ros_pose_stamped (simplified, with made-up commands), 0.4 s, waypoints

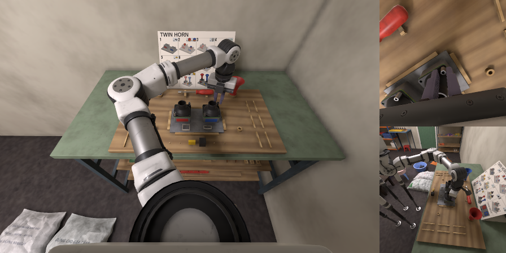R 753 -133 964, 0 0 -100, -35 -94 0, 16. Base. Head 0 52. Camera 245 0 1423, 61 0 -79, 0 -100 0
pose: {position: {x: 0.7531, y: -0.1333, z: 0.9642}, orientation: {x: 0.984, y: -0.179, z: -0.001, w: 0.002}}
gripper: {position: 0.0162}
base: {forward: 0.0000, left: 0.0000, turn_left: 0.000}
head: {pan: 0.001, tilt: 0.914}

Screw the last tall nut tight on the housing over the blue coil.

pose: {position: {x: 0.7531, y: -0.1332, z: 0.9642}, orientation: {x: 0.956, y: 0.292, z: 0.001, w: 0.001}}
base: {forward: -0.0009, left: -0.0001, turn_left: 0.000}
